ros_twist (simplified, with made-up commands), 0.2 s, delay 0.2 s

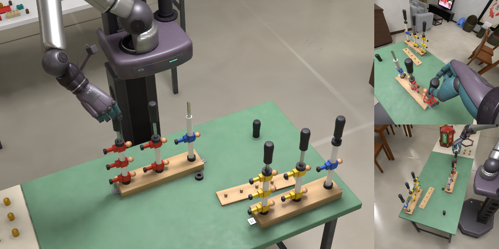R 378 -195 334, -13 36 -93, 94 34 0, 13, tips 15 26 124, 15 64 125, 6 45 63, -10 42 56, -22 41 51. Base. Camera 1647 -479 1464, -68 28 -68, 41 91 -4

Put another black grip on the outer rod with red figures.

twist: {linear: {x: 0.003, y: 0.001, z: -0.004}, angular: {x: 0.00, y: 0.00, z: 0.00}}
gripper: {position: 0.020}
thumb: {thumb_x: -0.001, thumb_y: -0.025, thumb_z: 0.000}
index: {index_x: -0.001, index_y: 0.025, index_z: 0.001}
middle: {middle_x: 0.000, middle_y: 0.000, middle_z: 0.000}
ring: {ring_x: 0.000, ring_y: 0.000, ring_z: 0.000}
little: {little_x: 0.000, little_y: 0.000, little_z: 0.000}
cmd_vel: {linear: {x: 0.000, y: 0.000}, angular: {z: 0.00}}
